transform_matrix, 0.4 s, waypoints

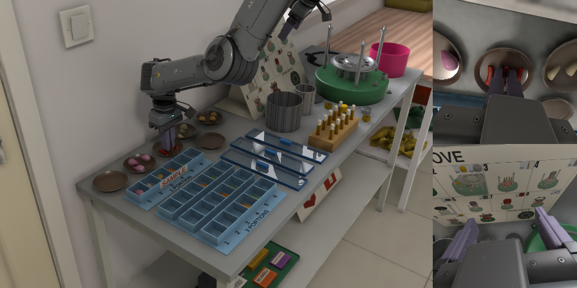R 349 -278 255, 48 -7 -87, 8 -99 12, 94. L 444 263 21, 0 0 -100, -2 -100 0, 9. Base. Camera -356 1075 739, 51 -67 -53, -80 -60 0
right matrix: 0.874 0.078 0.480 0.349 0.127 -0.989 -0.072 -0.278 0.470 0.124 -0.874 0.255; gripper: 0.094
left matrix: 1.000 -0.022 -0.003 0.444 -0.022 -1.000 -0.003 0.263 -0.003 0.004 -1.000 0.021; gripper: 0.009
base: 0.000 0.000 0.000

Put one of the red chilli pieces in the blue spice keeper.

right matrix: 0.874 0.078 0.480 0.349 0.127 -0.989 -0.072 -0.277 0.470 0.124 -0.874 0.256
left matrix: 1.000 -0.022 -0.003 0.433 -0.022 -1.000 -0.003 0.263 -0.003 0.003 -1.000 0.060
